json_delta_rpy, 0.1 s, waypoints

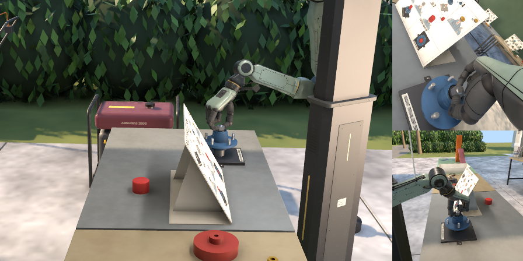R 170 354 117, 0 -1 -100, -6 100 -1, 11, tips 22 34 128, 26 76 131, 8 53 84, -13 49 75. Base. Camera -1548 1551 816, 80 -51 -32, -53 -85 3

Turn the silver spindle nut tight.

{"arm": {"position": {"x": -1.0, "y": -1.5, "z": -0.4}, "rotation": {"roll": 0.1, "pitch": 0.0, "yaw": -18.8}, "grip": 0.00, "thumb": {"thumb_x": 1.8, "thumb_y": 15.3, "thumb_z": -6.4}, "index": {"index_x": 1.0, "index_y": -16.2, "index_z": -8.4}, "middle": {"middle_x": 0.0, "middle_y": 0.0, "middle_z": -5.4}, "ring": {"ring_x": 0.0, "ring_y": 1.0, "ring_z": -4.0}}, "base": {"forward": 0.3, "left": 0.0, "turn_left": 0.0}}
